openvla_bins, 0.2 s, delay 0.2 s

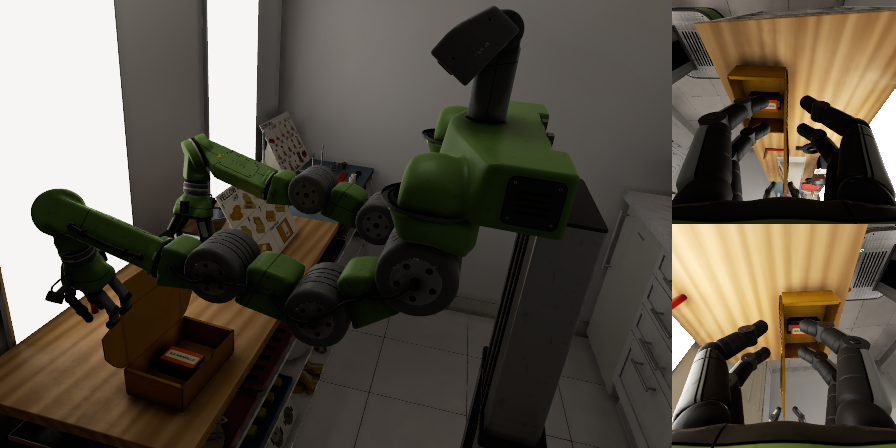R -370 71 1275, -14 98 15, 95 17 -27, 34, tips 18 -25 146, 18 25 146, -18 25 147, -18 -25 147. L -463 178 1010, 2 79 61, -95 -18 27, 34, tips 19 25 146, 18 -25 146, -18 -25 146, -18 24 146. Base. Camera 848, 8 -91 -40

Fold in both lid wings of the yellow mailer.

128 128 128 128 128 128 70 128 128 128 128 128 128 128 128 128 128 128 128 128 129 127 128 128 128 69 128 128 128 128 128 128 128 128 128 128 128 128 128 128 128
